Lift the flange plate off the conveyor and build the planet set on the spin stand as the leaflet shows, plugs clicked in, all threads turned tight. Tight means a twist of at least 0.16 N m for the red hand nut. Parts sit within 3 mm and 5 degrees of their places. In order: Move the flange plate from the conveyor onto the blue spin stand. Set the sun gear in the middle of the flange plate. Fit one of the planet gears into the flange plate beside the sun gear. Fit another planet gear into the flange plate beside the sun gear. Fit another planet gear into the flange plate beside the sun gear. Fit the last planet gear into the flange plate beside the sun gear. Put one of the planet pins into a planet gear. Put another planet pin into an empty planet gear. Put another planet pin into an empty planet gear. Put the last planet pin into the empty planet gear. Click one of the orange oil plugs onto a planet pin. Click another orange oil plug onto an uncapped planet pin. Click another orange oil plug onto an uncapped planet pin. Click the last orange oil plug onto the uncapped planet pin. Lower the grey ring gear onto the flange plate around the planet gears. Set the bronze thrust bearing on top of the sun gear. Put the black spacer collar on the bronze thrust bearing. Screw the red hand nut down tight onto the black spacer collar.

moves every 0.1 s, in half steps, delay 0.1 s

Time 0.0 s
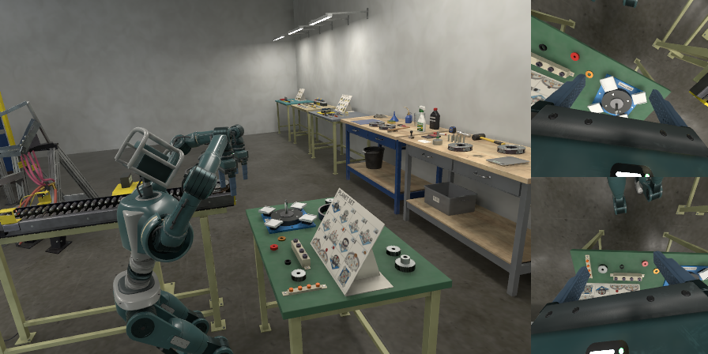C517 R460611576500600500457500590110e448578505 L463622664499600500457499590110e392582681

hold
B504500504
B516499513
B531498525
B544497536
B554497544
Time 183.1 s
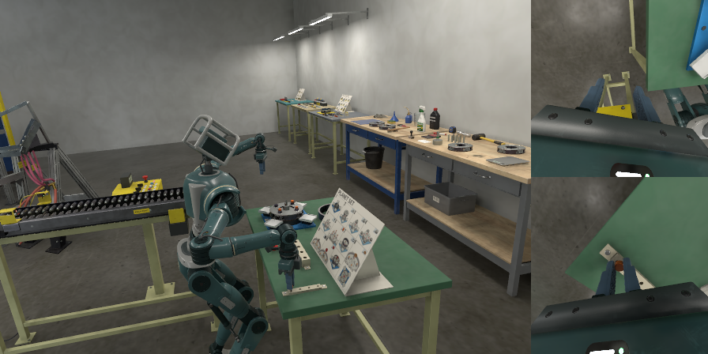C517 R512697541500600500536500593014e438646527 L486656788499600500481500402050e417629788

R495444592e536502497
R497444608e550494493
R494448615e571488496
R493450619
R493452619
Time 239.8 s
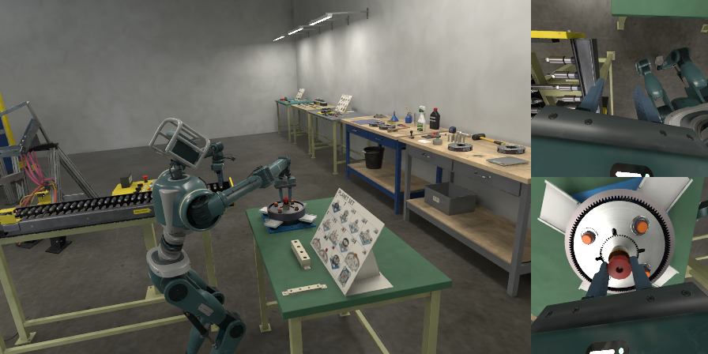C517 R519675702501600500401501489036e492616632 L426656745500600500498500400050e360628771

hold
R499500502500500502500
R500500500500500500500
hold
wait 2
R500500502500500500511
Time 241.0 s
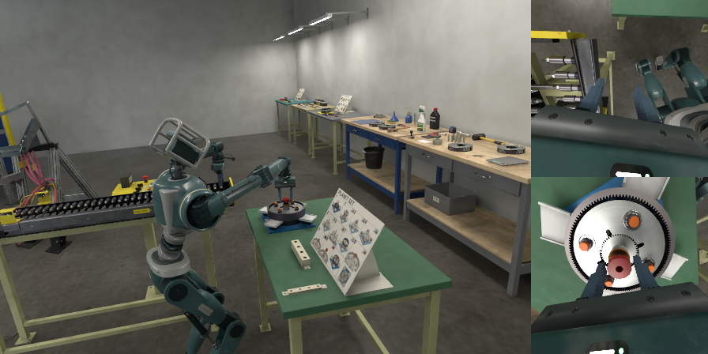C517 R519675702501600500400501502047e492616632 L426656745500600500498500400050e360628771

R498500500500428502500
R498502500502402500500
R500502500502394500500
R502500500502394500500
R500500502500392500500
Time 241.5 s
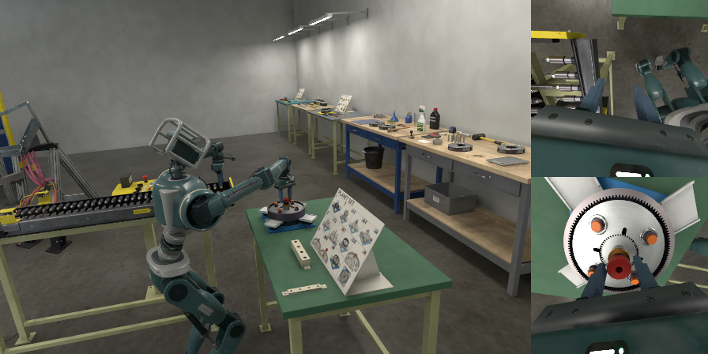C517 R518675702500600500426500433047e493618631 L426656745500600500498500400050e360628771

R500500500500392498500
R498500500502392500500
R500500500502394500500
R500500500502394500500
R500500500502392500500
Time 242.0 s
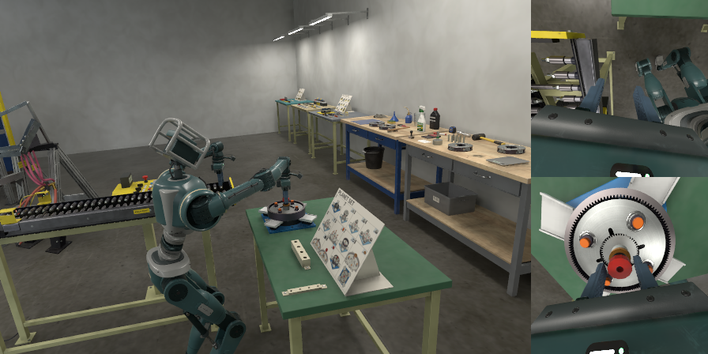C517 R518675702500600500517500401047e493620632 L426656745500600500498500400050e360628771

R500500500502392500500
R502500500501394498500
R500500500501394498500
R500500500500392500500
R500500500500392500500
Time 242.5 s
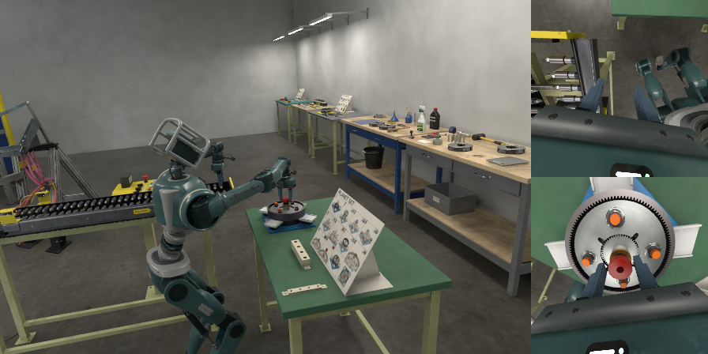C517 R518675702500600500592500462047e494622631 L426656745500600500498500400050e360628771

R500500500502394500500
R500500500502394500500
R500500500500392500500
R500500500500392500500
R500500500502392500500
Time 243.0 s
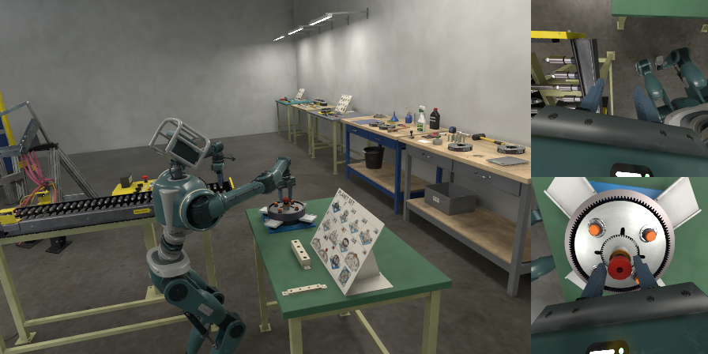C517 R518675702500600500582500558047e494623631 L426656745500600500498500400050e360628771

R502500500502392500500e501500496
R500500500502394500500
R500500500502394500500
R500500500500392500500
R500500500500394500500
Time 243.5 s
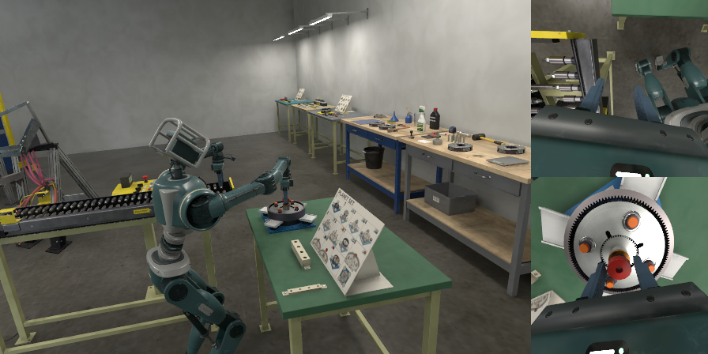C517 R518675702500600500495500600047e495624631 L426656745500600500498500400050e360628771

R500502500500420500500
R500500500502464500500
R500500500
R500500500500500500460
R500500500498500500460
